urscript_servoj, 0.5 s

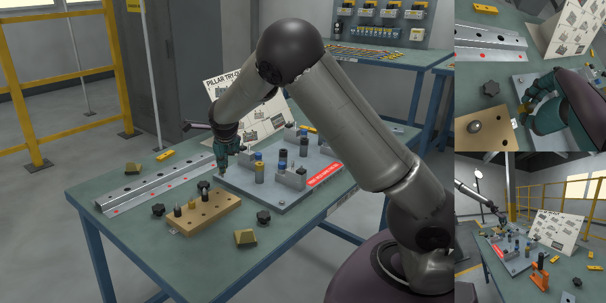R joints -32 41 -43 95 1 25 47, 619 -59 85, 0 0 -100, 72 -70 0, 13, tips 15 31 124, 24 60 125, 6 59 125, -10 43 56, -22 42 51. Torso joints 685. Base. Camera -62 555 591, 65 -61 -45, -70 -72 -4
servoj([-0.5584, 0.7175, -0.7568, 1.6648, 0.0178, 0.4365, 0.8130])
rq_move(220)
set_thumb([0.015, 0.031, 0.124])
set_index([0.024, 0.060, 0.125])
set_middle([0.006, 0.059, 0.125])
set_ring([-0.010, 0.043, 0.056])
set_little([-0.022, 0.042, 0.051])
set_torso([0.685])
set_base([0.000, 0.000, 0.0000])

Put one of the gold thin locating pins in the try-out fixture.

servoj([-0.1517, 0.6107, -0.5914, 1.6199, 0.0490, 0.4151, 0.4786])
rq_move(255)
set_thumb([0.016, 0.046, 0.119])
set_index([0.022, 0.052, 0.122])
set_middle([0.006, 0.052, 0.122])
set_ring([-0.010, 0.044, 0.055])
set_base([0.000, 0.000, 0.0001])
